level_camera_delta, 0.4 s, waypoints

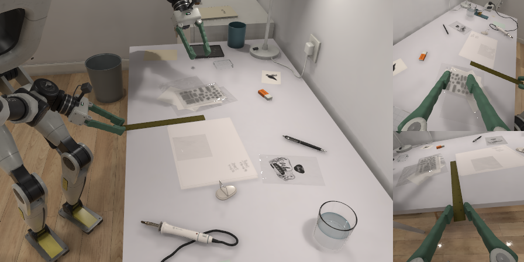R -251 696 881, 79 59 17, 21 -1 -98, 28. L 13 553 1123, 35 68 -65, -88 0 -48, 44. Camera 708, 0 63 78, 100 0 0

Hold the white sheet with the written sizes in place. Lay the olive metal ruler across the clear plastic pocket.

R520472480501500495487 L500500500
